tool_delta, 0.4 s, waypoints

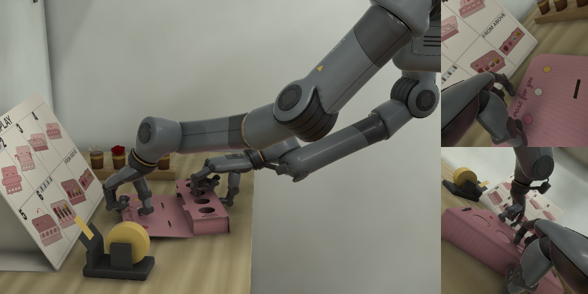R -40 588 1459, -47 88 -10, -86 -48 -17, 29, tips 17 15 108, 27 77 109, 6 44 75, -13 41 66. L -212 592 1384, 6 100 -3, 92 -7 -38, 29, tips 18 -16 108, 27 -79 111, 6 -44 75, -13 -40 67. Base. Camera 618, 0 30 95, 100 1 0

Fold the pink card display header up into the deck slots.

R499497506502499500499t500500499i500498503m500500500r500500500 L513526445499500500497t500500500i500507497m500500501r500500500 B500500500
